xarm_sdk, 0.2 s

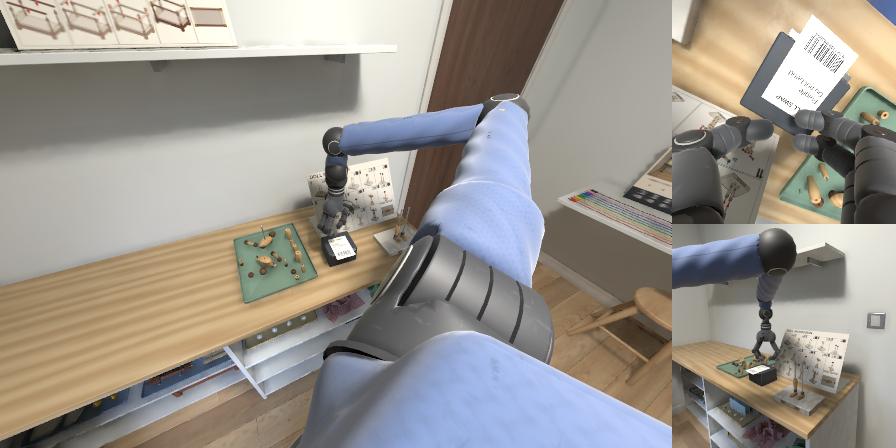R 484 -646 114, 0 3 -100, 9 100 3, 21, tips 0 -23 159, 15 21 160, -15 21 160. Base. Head -56 40. Camera 101 -81 725, 43 -63 -65, -83 -56 0
arm.set_servo_cartesian([484.0, -646.4, 113.8, 178.1, -0.2, 174.9])
arm.set_gripper_position(118)
arm.move_thumb(0.0, -22.9, 158.8)
arm.move_index(15.2, 20.9, 159.7)
arm.move_middle(-15.2, 20.7, 159.8)
base.move(0.0, 0.0, 0.0)
head.move(-56.2, 39.8)

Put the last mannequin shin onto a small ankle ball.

arm.set_servo_cartesian([486.0, -644.1, 113.2, 178.1, -0.2, 174.9])
arm.move_index(15.2, 21.0, 159.6)
arm.move_middle(-15.2, 20.8, 159.7)
base.move(0.1, 0.0, 0.0)
head.move(-56.1, 39.8)
